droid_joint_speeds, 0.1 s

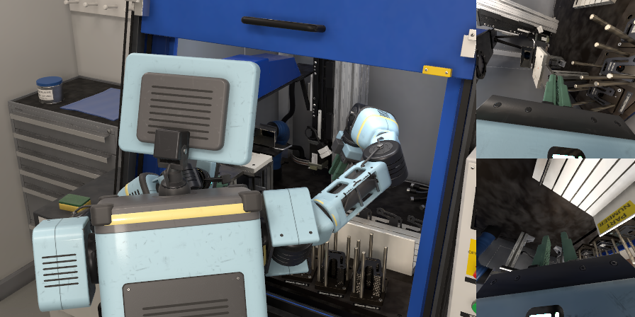R joints -35 120 51 63 -51 81 -97, 560 -500 187, 18 34 -92, -98 -1 -19, 22. L joints 92 2 -66 115 23 -84 -34, 469 -149 237, 71 -57 -41, -34 24 -91, 2. Torso joints 446. Base. Camera -1259 38 1083, 91 -12 -41, -14 -99 -2

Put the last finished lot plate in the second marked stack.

[0.02, 0.13, -0.43, -0.49, -0.36, 0.14, 0.48, 0.80, 0.23, 0.26, -0.20, 0.09, 0.26, 0.00, -0.61, 1.00, 0.000, 0.000, 0.000, 0.00]
